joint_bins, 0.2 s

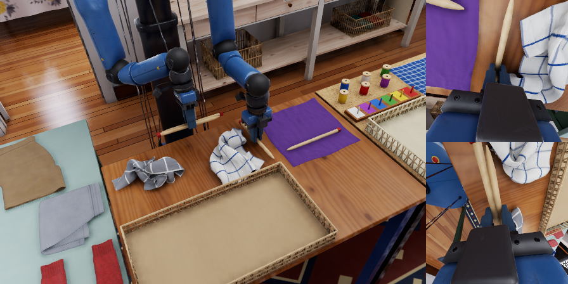R joints -41 -1 120 -10 -108 -59, 371 -1 117, 26 0 -97, 96 11 25, 23. L joints 1 1 102 1 -103 9, 434 218 30, 1 -1 -100, 17 -99 1, 11. Torso joints 705. Base. Camera 1244 -134 872, -70 16 -70, 30 95 -7

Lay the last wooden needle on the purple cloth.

128 128 128 128 128 128 48 128 132 139 128 113 128 20 128 128 128 128
